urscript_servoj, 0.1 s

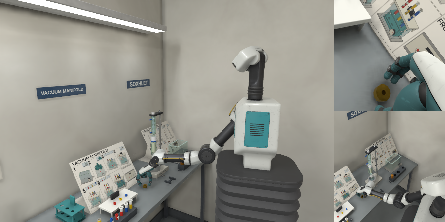R joints 33 -4 53 3 -49 -11, 615 -175 28, -1 0 -100, 98 18 -1, 47, tips 15 16 124, 23 77 125, 6 78 126, -10 40 66, -21 39 60. Torso joints 455. Base. Camera 90 1046 766, 28 -94 -19, -96 -29 -1
servoj([0.5697, -0.0659, 0.9228, 0.0571, -0.8598, -0.1898])
rq_move(131)
set_thumb([0.015, 0.016, 0.124])
set_index([0.023, 0.077, 0.125])
set_middle([0.006, 0.078, 0.126])
set_ring([-0.010, 0.040, 0.066])
set_little([-0.021, 0.039, 0.060])
set_torso([0.455])
set_base([0.000, 0.000, 0.0000])

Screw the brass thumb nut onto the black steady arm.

servoj([0.5748, -0.0657, 0.8781, 0.0596, -0.8191, -0.1924])
rq_move(153)
set_thumb([0.015, 0.020, 0.124])
set_index([0.023, 0.072, 0.125])
set_middle([0.006, 0.073, 0.126])
set_base([0.000, 0.000, -0.0001])
